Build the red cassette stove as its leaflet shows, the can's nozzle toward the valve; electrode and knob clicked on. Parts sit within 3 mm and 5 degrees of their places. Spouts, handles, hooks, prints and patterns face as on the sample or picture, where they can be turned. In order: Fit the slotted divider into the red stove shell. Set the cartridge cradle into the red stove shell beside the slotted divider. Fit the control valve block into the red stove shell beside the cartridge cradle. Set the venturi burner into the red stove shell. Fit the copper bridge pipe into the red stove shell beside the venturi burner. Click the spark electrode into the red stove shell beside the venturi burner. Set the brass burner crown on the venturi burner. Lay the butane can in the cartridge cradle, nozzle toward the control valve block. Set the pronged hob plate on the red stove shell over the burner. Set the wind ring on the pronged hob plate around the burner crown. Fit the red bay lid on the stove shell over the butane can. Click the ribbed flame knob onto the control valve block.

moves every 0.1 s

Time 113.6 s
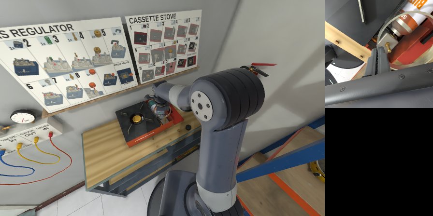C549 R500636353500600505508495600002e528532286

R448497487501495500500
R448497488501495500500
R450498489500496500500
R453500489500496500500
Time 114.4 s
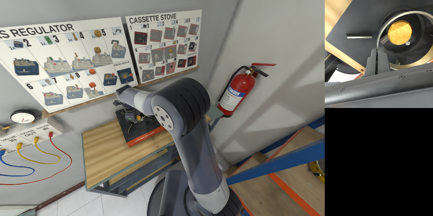C549 R460636345500600505497495600002e509539289

R493513501497502500500
R499509500499502501500
R501504499
hold
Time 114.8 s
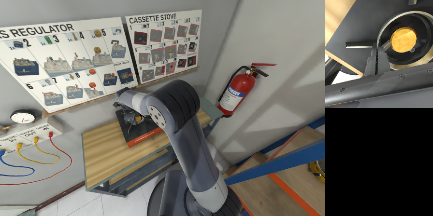C549 R457642345500600501500499600002e507542291

hold
R501502499
R501504499
R501504500
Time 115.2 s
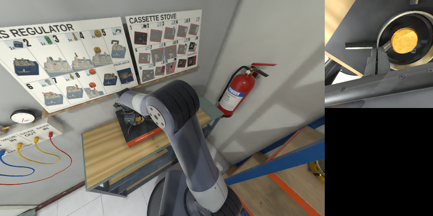C549 R457643345500600501500499600002e507542291

R501503500
R501502499
R501502499
R501502499
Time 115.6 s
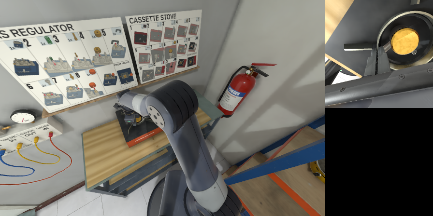C549 R457644345500600501500499600002e506543292

R501502500
hold
R500500499
hold
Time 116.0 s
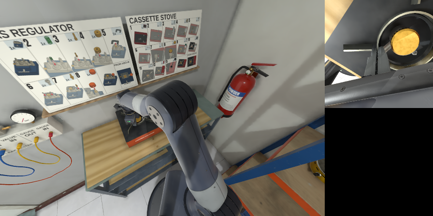C549 R457645345500600501500499600002e506543292

R501500499
hold
hold
R501500500500500500511
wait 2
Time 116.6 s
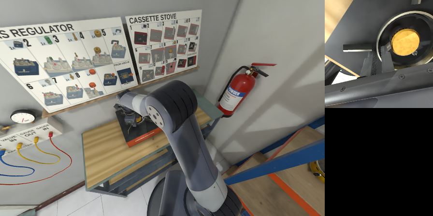C549 R457645345500600501500499600013e506543292

hold
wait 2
R499493499
R498487500500501499500
R503485502499502498500
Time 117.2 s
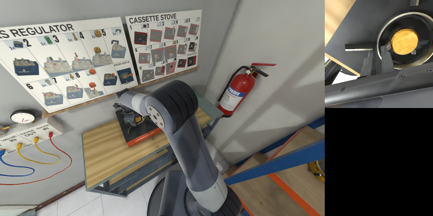C549 R457643345501600501501499600013e506543292

R511486505498504498500
R520489510497508497500
R525492514496511496516
R532495519496513496500
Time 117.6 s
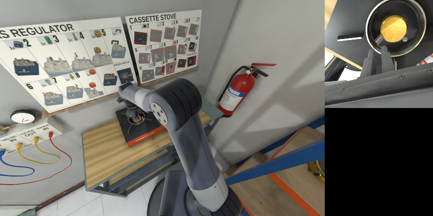C549 R464638350505600496512503599013e509543294

R537496522496516496500
R541497523497517497500
R541499523499517498500
R543502524501518499500
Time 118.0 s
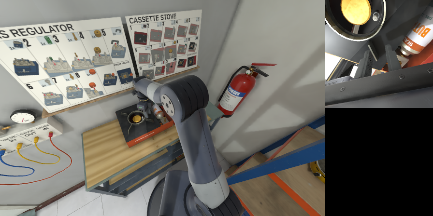C549 R480637360507599490536507593029e515544300

R543504525502518499500
R542505524503517499500
R542506525503517499500
R542507524503517499500
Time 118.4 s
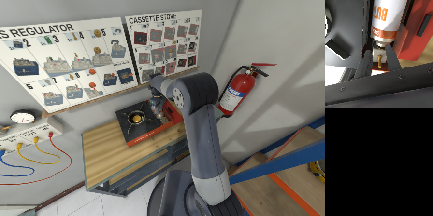C549 R499640371506599492559503580029e523545305

R541508524502517500500
R537510521502516500500
R531513519502515499500
R524519515502513499500
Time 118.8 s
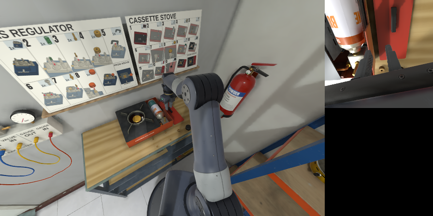C549 R514644380504600493577501564029e530549311

R519524513502512500500
R513525511502510500500
R508522509501507500500
R503516507501505500500
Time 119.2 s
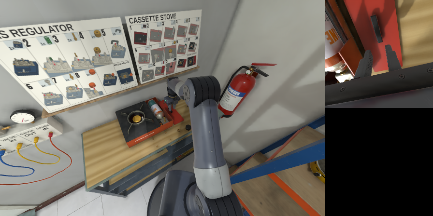C549 R520655385503600494586500551029e532555318

R501510505
R500505502
hold
hold
hold
